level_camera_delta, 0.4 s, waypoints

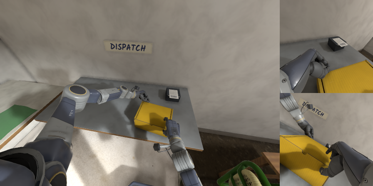R 154 576 333, -10 80 60, 15 -58 80, 35, tips 14 12 124, 15 81 125, 7 44 74, -10 40 66, -21 39 60. L 65 586 553, 65 72 -26, -37 0 -93, 0, tips 15 -41 122, 19 -51 126, 6 -44 68, -10 -41 61, -22 -40 55. Base. Head 10 42. Camera 687, 0 67 74, 100 0 0

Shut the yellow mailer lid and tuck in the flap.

R502500506500493500484t502505501i500500500m500500500r500500500l501500499 L487503499501494500500t498501500i499499500m500501500r500500501l500500500 B500500500
